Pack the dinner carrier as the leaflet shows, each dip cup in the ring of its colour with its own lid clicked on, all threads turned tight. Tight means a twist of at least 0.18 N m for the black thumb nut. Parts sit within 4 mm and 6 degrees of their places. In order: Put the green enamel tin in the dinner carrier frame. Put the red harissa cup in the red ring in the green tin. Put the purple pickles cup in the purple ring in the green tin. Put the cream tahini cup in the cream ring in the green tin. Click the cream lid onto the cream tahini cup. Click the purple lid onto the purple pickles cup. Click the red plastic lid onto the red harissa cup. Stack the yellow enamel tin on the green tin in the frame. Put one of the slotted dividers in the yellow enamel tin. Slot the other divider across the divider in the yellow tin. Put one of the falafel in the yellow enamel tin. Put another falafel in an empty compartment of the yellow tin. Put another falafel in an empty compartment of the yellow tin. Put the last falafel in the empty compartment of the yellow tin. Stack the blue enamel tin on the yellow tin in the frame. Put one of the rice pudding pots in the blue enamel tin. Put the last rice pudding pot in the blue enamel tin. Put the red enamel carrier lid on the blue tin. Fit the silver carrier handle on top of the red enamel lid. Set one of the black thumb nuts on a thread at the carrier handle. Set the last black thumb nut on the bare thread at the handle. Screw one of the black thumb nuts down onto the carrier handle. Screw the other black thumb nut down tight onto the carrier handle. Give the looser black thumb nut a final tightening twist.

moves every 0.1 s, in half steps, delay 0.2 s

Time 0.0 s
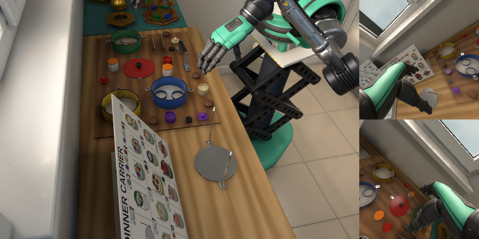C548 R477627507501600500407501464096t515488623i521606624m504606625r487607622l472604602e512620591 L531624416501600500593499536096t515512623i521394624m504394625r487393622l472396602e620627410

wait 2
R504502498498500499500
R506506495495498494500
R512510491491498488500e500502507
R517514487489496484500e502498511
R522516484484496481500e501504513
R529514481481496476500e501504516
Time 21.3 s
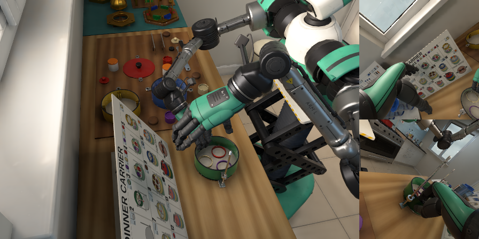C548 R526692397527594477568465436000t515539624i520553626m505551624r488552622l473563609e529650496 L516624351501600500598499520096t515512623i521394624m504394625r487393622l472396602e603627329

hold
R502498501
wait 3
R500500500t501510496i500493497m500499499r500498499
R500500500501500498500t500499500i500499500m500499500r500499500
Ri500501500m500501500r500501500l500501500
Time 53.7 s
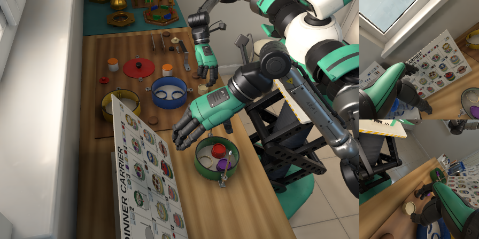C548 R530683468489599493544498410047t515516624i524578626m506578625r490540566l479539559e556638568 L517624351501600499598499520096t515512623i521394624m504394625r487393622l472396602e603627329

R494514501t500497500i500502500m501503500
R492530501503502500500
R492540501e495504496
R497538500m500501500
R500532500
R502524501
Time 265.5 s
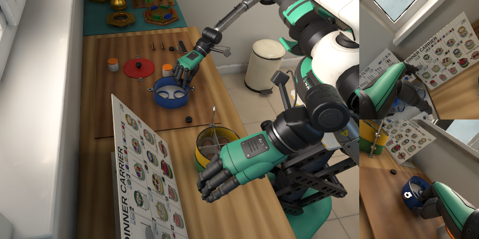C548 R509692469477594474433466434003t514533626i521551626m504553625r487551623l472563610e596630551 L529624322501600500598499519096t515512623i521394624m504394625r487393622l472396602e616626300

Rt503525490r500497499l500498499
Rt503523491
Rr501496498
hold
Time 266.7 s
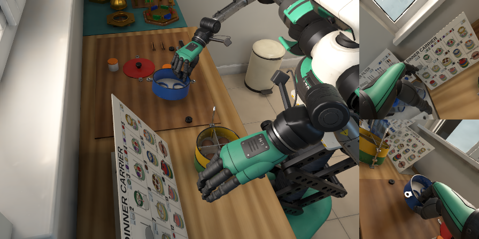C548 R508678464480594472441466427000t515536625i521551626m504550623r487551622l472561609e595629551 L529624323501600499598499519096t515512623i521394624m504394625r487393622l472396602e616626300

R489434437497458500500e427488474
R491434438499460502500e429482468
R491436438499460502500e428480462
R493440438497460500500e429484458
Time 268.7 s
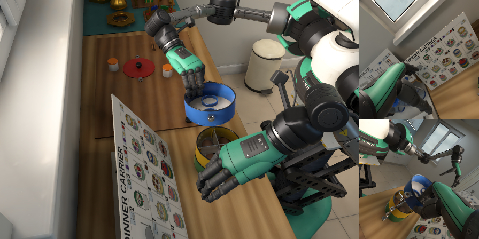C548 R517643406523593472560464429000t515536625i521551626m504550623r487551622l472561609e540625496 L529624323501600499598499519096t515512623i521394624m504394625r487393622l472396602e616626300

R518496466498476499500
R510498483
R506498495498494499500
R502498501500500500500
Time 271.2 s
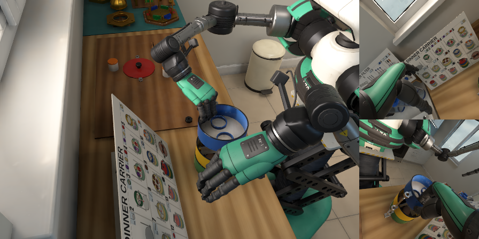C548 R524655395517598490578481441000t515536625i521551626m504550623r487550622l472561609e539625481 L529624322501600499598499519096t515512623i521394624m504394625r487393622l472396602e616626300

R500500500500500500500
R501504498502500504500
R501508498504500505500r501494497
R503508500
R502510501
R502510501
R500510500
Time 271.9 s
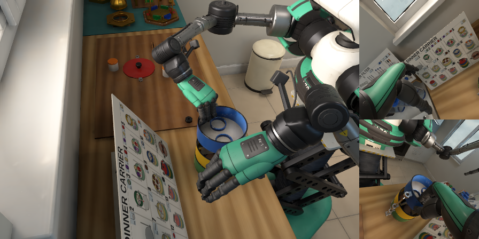C548 R524657394514599492578484440000t515536625i521551626m504550623r487550622l472561609e539624480 L529624322501600500598499519096t515512623i521394624m504394625r487393622l472396602e616626300

R500510500
R500508500
hold
hold
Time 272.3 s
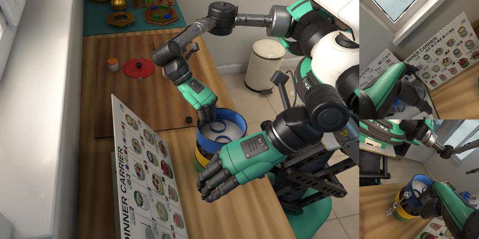C548 R524659394514599492578484440000t515536625i521551626m504550623r487550621l472561609e538626481 L529624323501600499598499519096t515512623i521394624m504394625r487393622l472396602e616626300

hold
hold
hold
hold
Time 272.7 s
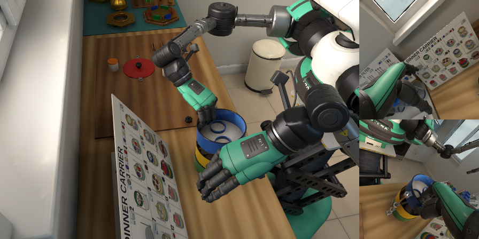C548 R524660394514599491578484440000t515536625i521551626m504550623r487549621l472561609e538626481 L529624323501600499598499519096t515512623i521394624m504394625r487393622l472396602e616626300

hold
R502490501
R502482501
R502476501
R500478500
hold
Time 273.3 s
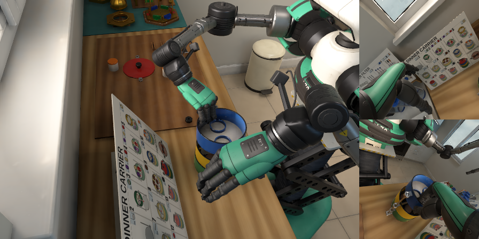C548 R524658394514599492578484440000t515536625i521551626m504550623r487549621l472561609e538626481 L529624322501600500598499519096t515512623i521394624m504394625r487393622l472396602e616626300

R500492500
hold
hold
hold
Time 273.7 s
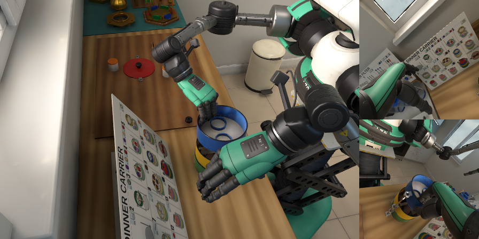C548 R524656394514599492579484440000t515536625i521551626m504550623r487549621l472561609e539624480 L529624322501600500598499519096t515512623i521394624m504394625r487393622l472396602e616626300

hold
hold
R503500500502496501500
R503502500504492501500
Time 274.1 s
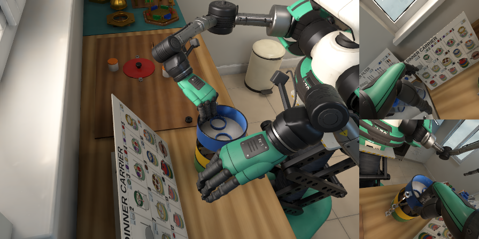C548 R524656394514599492578484440000t515536625i521551626m504550623r487549621l472561609e539624480 L529624322501600499598499519096t515512623i521394624m504394625r487393622l472396602e616626300

R501504498506492502500
R501506498504494501500
R501510498
R502512501e500498503
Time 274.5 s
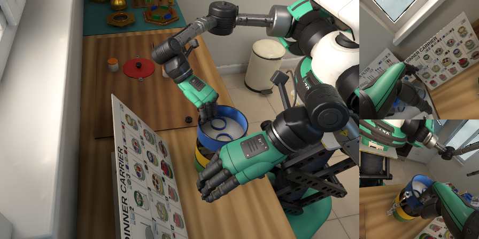C548 R524656395514599494580486442000t515536625i521551626m504550623r487549621l472561609e539624478 L529624323501600499598499519096t515512623i521394624m504394625r487393622l472396602e616626300

R502510501
R502508501
R500508500
hold
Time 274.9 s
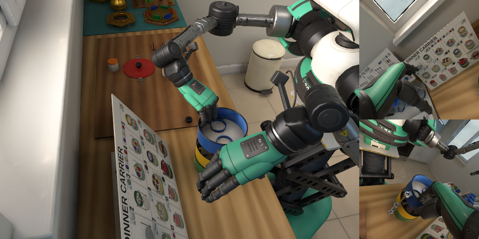C548 R524659394513599496582487444000t515536625i521551626m504550623r487549621l472561609e539624477 L529624323501600499598499519096t515512623i521394624m504394625r487393622l472396602e616626300

hold
Rt500524490i500494497r501496498
hold
hold
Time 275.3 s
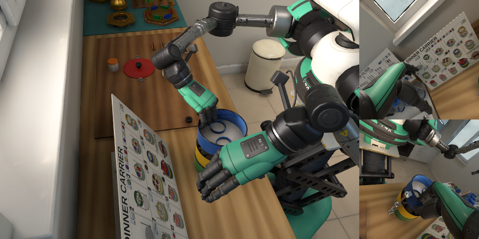C548 R524660394513599496582487444000t515536625i521551626m504550623r487549621l472561609e539624478 L529624323501600500598499519096t515512623i521394624m504394625r487393622l472396602e616626300

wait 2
R502514501
R502530501
R502536501497500500500
R500526500
R500518500
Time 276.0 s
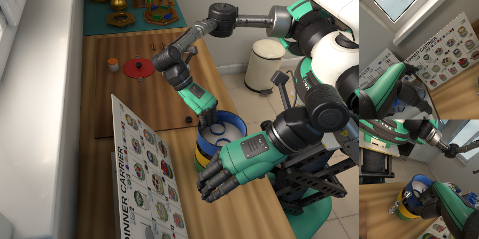C548 R524663394513599496582487444000t515536625i521551626m504550623r487549621l472561609e538626478 L529624322501600500598499519096t515512623i521394624m504394625r487393622l472396602e616626300

R500512500500500500500
R503506500
R503502500
hold
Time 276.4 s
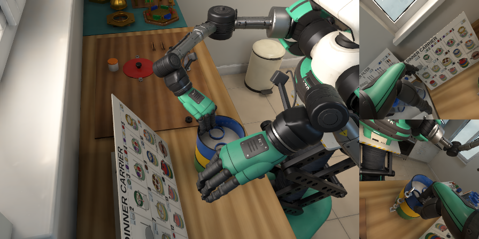C548 R524667394513599495582487444000t515536625i521551626m504550623r487550621l472561609e538628479 L529624323501600499598499519096t515512623i521394624m504394625r487393622l472396602e616626300

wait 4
R500500500500502500500t500512496i500497499r501498499
Rt500499500i500501500r500499500
R499500502500500500500m500501500r500501500l500501500
R499500502500498500500t500499500i500502501m500502500r500502500l500502500
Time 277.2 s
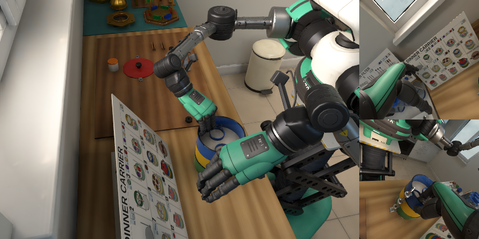C548 R524668394513599495581487444000t515537625i521551626m504550623r487550621l472561609e538629479 L529624322501600499598499519096t515512623i521394624m504394625r487393622l472396602e616626300

Rt500499499i500504501m500503500r500503500l500503500
R500496500t500499499i500506501m500504500r500503500l500504500
R502476501t500493499i500514500m500510501r500510500l500509500
R500450503500502500500i500518498m500510502r500508500l500507500
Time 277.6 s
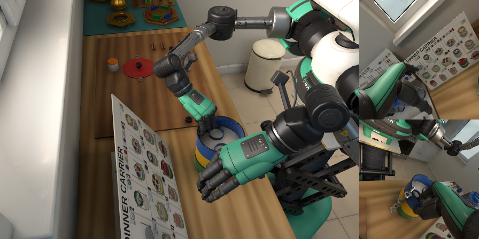C548 R524668394512599496582487443003t515533625i521551626m504552622r488552621l472562609e538629478 L529624322501600500598499519096t515512623i521394624m504394625r487393622l472396602e616626300

R498432513500510500500t500496500i500508498m500508502r500509500l500504500e501466518
R493432527500520500500t500501500i500504499r500506500l500499500e502464538
R487460545502530501500i500499501m500502501l501497500e504478565
R484492555502536501500e508496580
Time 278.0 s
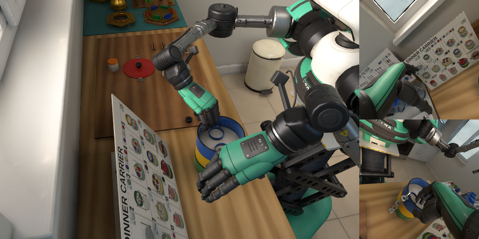C548 R524660395512599495580487442022t515527624i521565625m504562624r488561621l472570609e538625480 L529624322501600500598499519096t515512623i521394624m504394625r487393622l472396602e616626300

R482512561502538501500e515504591
R482516561502540501500
R482518561502540501500
R483518560503540502500
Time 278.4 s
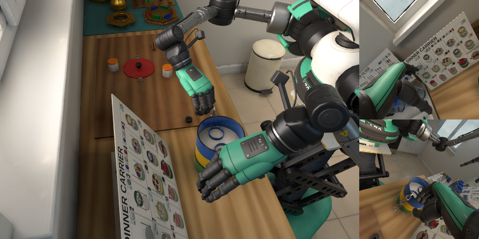C548 R521656405510599494565489425020t515529624i521565626m504564625r488565621l473567609e540623494 L529624323501600500598499519096t515512623i521394624m504394625r487393622l472396602e616626300

R483516560503540502500
R482516559502540501500
R480516560502540501500e536496566
R480516560503540500500
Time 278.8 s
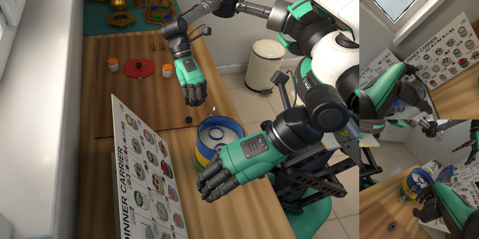C548 R517660417507600493542491410020t515529624i521565626m504564625r488565621l473567609e545624511 L529624323501600500598499519096t515512623i521394624m504394625r487393622l472396602e616626300

R483514560504540501500
R483516560503540502500
R483516560502540501500
R482516559502540501500
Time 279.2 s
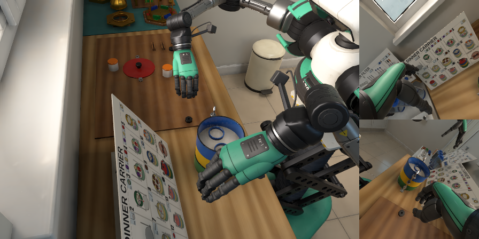C548 R513663429505600493515493401020t515529624i521565626m504564625r488565621l473567609e553624523 L529624323501600500598499519096t515512623i521394624m504394625r487393622l472396602e615626300

R482516559503540500500
R482516559504538501500
R482516559503538500500e543496536
R483514557503538500500
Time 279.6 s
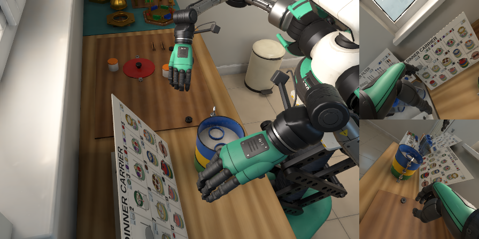C548 R509666441503600494487494401020t515529624i521565626m504564625r488565621l473567609e561625533 L529624323501600500598499519096t515512623i521394624m504394625r487393622l472396602e615626300

R486512547502532501500
R489510534502524501500
R494506518502514501500
hold
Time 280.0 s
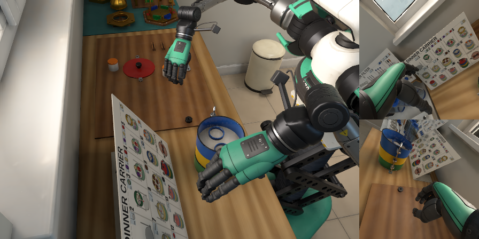C548 R506669451502600495465496407020t515529624i521565626m504564625r488565621l473567609e569625539 L529624323501600500598499519096t515512623i521394624m504394625r487393622l472396602e616626300

hold
hold
Rt500499500i500502500
Rt499490502i501512502m500507502r500495498l500499500
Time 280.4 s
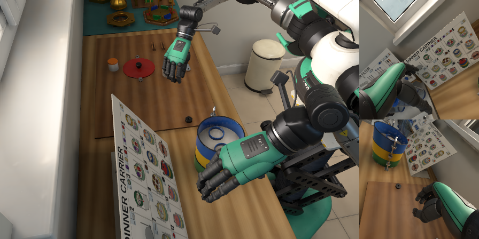C548 R505670454500600495457496410020t515529624i521565626m504564625r488565621l473567609e571625541 L529624322501600499598499519096t515512623i521394624m504394625r487393622l472396602e616626300

Rt499476503i502527502m501521503r501482485l503487495
Rt500466500i502532500m502529502r502476467l507473479
Rt501469497i502528497m502529500r502481452l507473460
Rt501480496i501516496m502523497r501493462l503486459
Rm501514497r501499482l500499476
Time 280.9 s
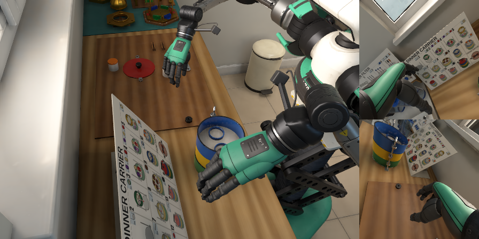C548 R504670454500600495457496410064t514508627i522590628m505583628r489547605l476553602e571625540 L529624323501600499598499519096t515512623i521394624m504394625r487393622l472396602e616626300

Rr500502495l499503491
Rr500501497l500501497
Rl500500497
hold
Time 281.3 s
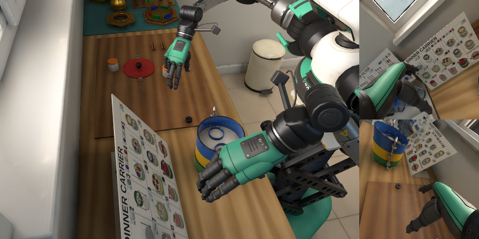C548 R505670454500600495457496410096t515488623i523602626m506606625r490539569l479539563e571625540 L529624323501600499598499519096t515512623i521394624m504394625r487393622l472396602e616626300

hold
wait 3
R498502513501508498500t500509501i501498500m500495500
R493506527501516498500t500514501i501492500m500489500
R486510542503528500500t500515501i500492499m500487500
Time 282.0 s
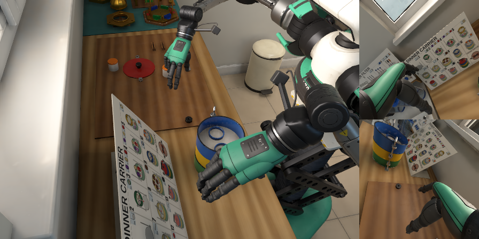C548 R504670454500600495457496410096t515488623i523602626m506606625r490540566l479539560e571625540 L529624323501600499598499519096t515512623i521394624m504394625r487393622l472396602e616626300

R485514551502534501500t500513500m500487500
R483516557503538500500t500512500i500493499m500488500
R482518559503540500500t500507500i500489500m500488500
R482516559503540500500t500504500i500497500m500499500
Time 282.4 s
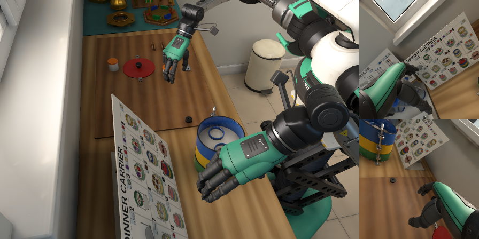C548 R502672463500600497440497420071t515506624i523592625m506591625r490540566l479539560e575626543 L529624323501600500598499519096t515512623i521394624m504394625r487393622l472396602e616626300

R482516559503540500500t500510499i500496500m500498500r500500498l500500498
R482514559503538500500t500502500i500497500m500497500r500500499l500500499
R481516556503538500500t500503500m500496500
R482516559503538500500t500509499i500492500m500492499r500501498l501500498
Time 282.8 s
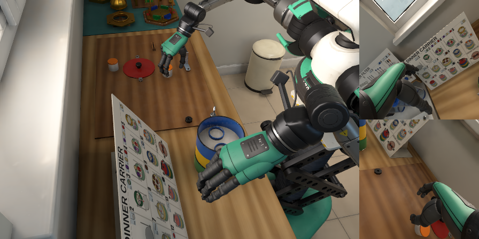C548 R498676475500600498421499439055t515515624i523585625m506585625r490540565l478539559e580627546 L529624323501600500598499519096t515512623i521394624m504394625r487393622l472396602e616626300

R483516557503540500500t500497500i500499500m500499500r500500501l501500501
R482514559503540500500
R482514554503536500500i500502500
R484512545503530500500t500497500
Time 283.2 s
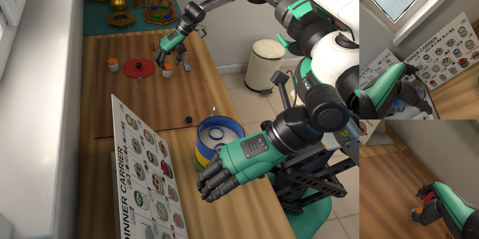C548 R494679486501600499407500463046t515518624i523579625m506579625r490540565l479539559e584628548 L529624323501600499598499519096t515512623i521394624m504394625r487393622l472396602e616626300

R489510532503522500500
R494504518503514500500
hold
R500498500500500500500
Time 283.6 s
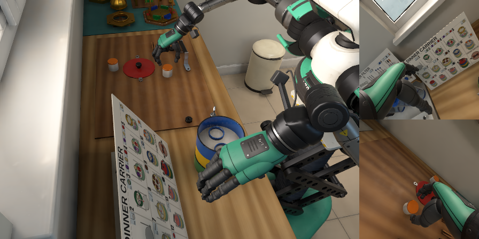C548 R491682494501600501402501481053t515513624i523581625m506581625r490540566l479539560e585628548 L529624323501600499598499519096t515512623i521394624m504394625r487393622l472396602e616626300

hold
hold
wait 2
R502516501497498500500
R502532501493498502500
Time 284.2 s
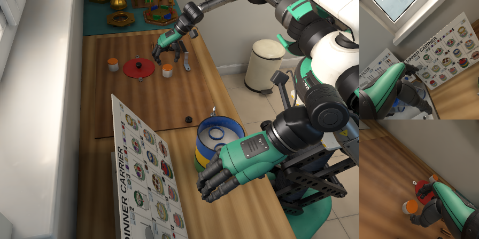C548 R491682495501600501402502482053t515513624i523581625m506581625r490540566l479539560e585628548 L529624323501600499598499519096t515512623i521394624m504394625r487393622l472396602e616626300

R502542501
R500538500
R501532498
R501524498
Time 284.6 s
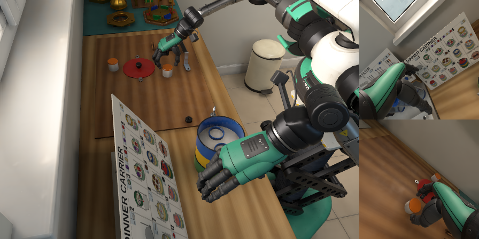C548 R491688495500600498402500481053t515513624i523581625m506581625r490540566l479539560e586629548 L529624323501600499598499519096t515512623i521394624m504394625r487393622l472396602e616626300

R500514500
hold
R500500500
hold
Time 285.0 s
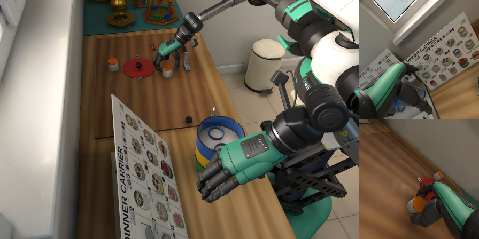C548 R491692495501600498402500481053t515513624i523581625m506581625r490540566l479539560e585630548 L529624323501600499598499519096t515512623i521394624m504394625r487393622l472396602e616626300

hold
Rt500506500i500495500m500495500
hold
Ri500495500m500495500
Rt500504500i500495500m500495500
Rt500503500i500495500m500495500
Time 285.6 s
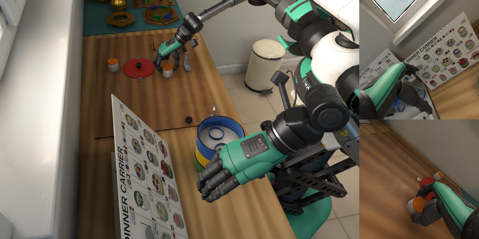C548 R491692495500600498402500481044t515517624i523576625m506576625r490540566l479539560e585630548 L529624323501600499598499519096t515512623i521394624m504394625r487393622l472396602e616626300

Rt500503500i500495500m500495500
Rt500499500i500495500m500495500
Rt500502500i500499500m500499500l500500499
Rt500508499i500498499m500499499r500500498l500500498
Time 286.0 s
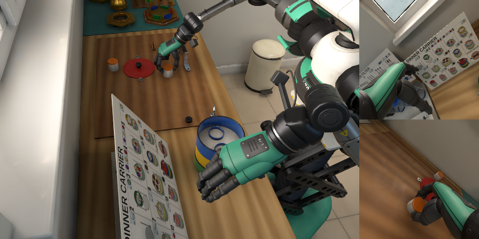C548 R491692495500600498402500481038t515519624i524572626m506572625r490540566l479539560e585630548 L529624323501600499598499519096t515512623i521394624m504394625r487393622l472396602e616626300

Rt501513498i500498499m500498499r500500497l500500497
Rt501511498
Ri499494499m500494498r500500497l501500497
Rr500500497
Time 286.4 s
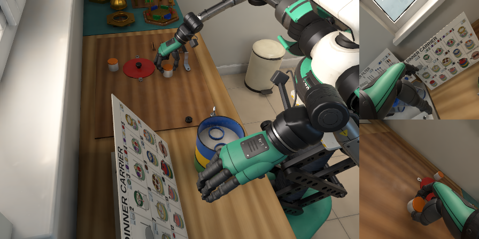C548 R491692495500600498402500481036t515521624i524572625m506572625r490540564l479539558e585630548 L529624323501600499598499519096t515512623i521394624m504394625r487393622l472396602e616626300

Rl501501498
Rm500495499r500500497l500500498
R500494500
R500474500r500501497l500500498
R504448495
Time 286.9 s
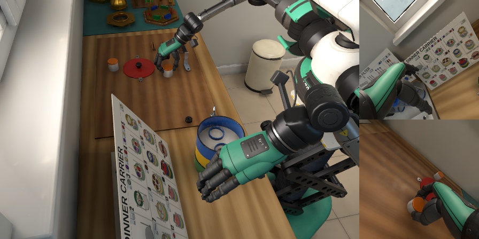C548 R491692495500600498402500481035t515521624i524571625m506571625r490540560l479540555e585630548 L529624323501600499598499519096t515512623i521394624m504394625r487393622l472396602e616626300

R513428472500498500500
R522422447500496500500t501510499r499501499l500501498
R531426424500496500500
R536434415500496500500e473484490
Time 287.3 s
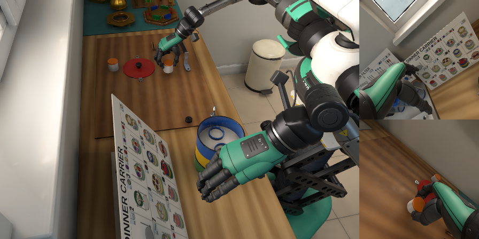C548 R492684493500600498402500481035t515521624i524571625m506571625r490541558l479540553e586629548 L529624323501600499598499519096t515512623i521394624m504394625r487393622l472396602e616626300

R536438410500496500500r500501499l500501499e465480484
R536438410500496500500e460476480
R539440410501496498500e453478476
R538440408500494500500e451472472
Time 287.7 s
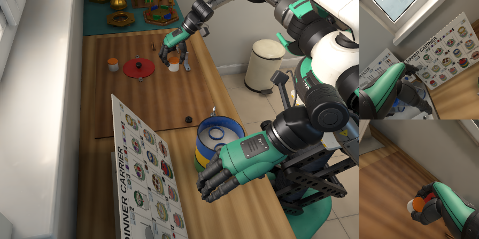C548 R499670477500600498402499478035t515521625i524571625m506571625r490542557l478541551e581626547 L529624323501600499598499519096t515512623i521394624m504394625r487393622l472396602e616626300

R539444407498494499500
R539446407
R541452404500496500500
R541456401500494500500
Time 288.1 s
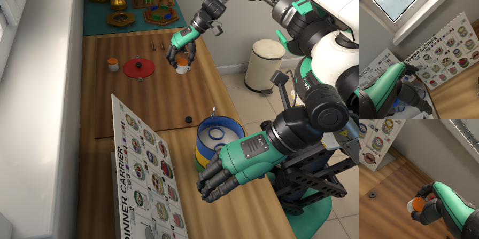C548 R506658459500600498403500475035t515521625i524571625m506571625r490542556l478542551e572621541 L529624323501600499598499519096t515512623i521394624m504394625r487393622l472396602e616626300

R540462398500494500500e443460436
R540466398500494500500e445458430
R542472399500496500500e450456423
R544478396498494499500
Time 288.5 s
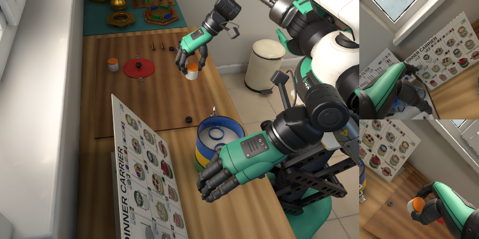C548 R515650439500600498404500472035t515521625i524571625m506571625r490542556l478542551e560614530 L529624323501600499598499519096t515512623i521394624m504394625r487393622l472396602e616626300

R543482395
R543486395497494500500
R544488396499494502500e471466401
R544490396500494500500
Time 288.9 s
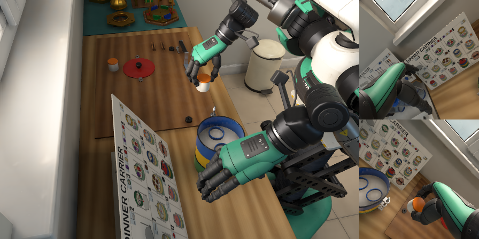C548 R524645418501600498405500469035t515521625i524571625m506571625r490542556l478542551e550606513 L529624323501600499598499519096t515512623i521394624m504394625r487393622l472396602e616626300

R542504402500496500500
R537522413498496499500
R522540447
R508548479
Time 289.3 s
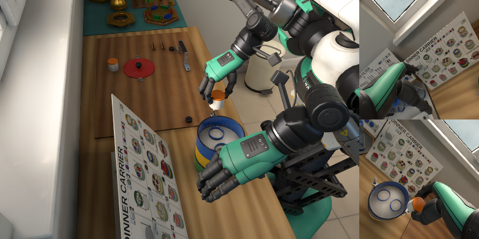C548 R533644398501600499406500465035t515521625i524571625m506571625r490542556l478542551e545601493 L529624322501600499598499519096t515512623i521394624m504394625r487393622l472396602e616626300

R502536501
hold
hold
hold
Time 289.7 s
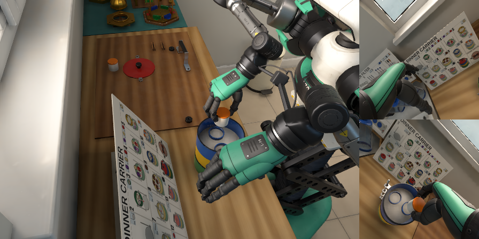C548 R535651391501600498407501464035t516521625i524571625m506571625r490542556l478542551e543604486 L529624322501600500598499519096t515512623i521394624m504394625r487393622l472396602e616626300

hold
hold
hold
R497506500502500507500
